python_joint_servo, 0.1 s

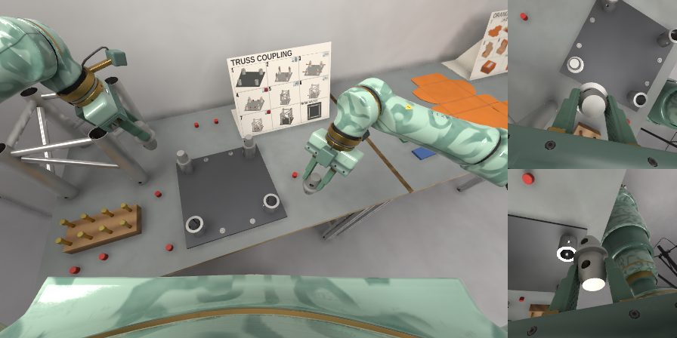R joints 65 46 -71 113 -126 107 74, 366 -152 199, -24 24 -94, -71 -70 0, 33. L joints 68 64 -57 114 118 -101 21, 450 274 292, 16 -28 -95, -83 -55 2, 33. Torso joints 391. Base. Head 0 57. Camera 117 3 635, 54 0 -84, 0 -100 0
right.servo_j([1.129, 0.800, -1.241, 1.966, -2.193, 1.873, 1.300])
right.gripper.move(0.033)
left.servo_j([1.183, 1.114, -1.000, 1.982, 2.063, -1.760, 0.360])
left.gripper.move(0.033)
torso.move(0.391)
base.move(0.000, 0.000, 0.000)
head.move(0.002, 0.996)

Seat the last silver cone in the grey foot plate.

right.servo_j([1.129, 0.801, -1.240, 1.963, -2.191, 1.872, 1.296])
right.gripper.move(0.024)
left.servo_j([1.186, 1.110, -1.001, 1.979, 2.064, -1.764, 0.363])
left.gripper.move(0.000)
base.move(-0.020, 0.017, 0.040)
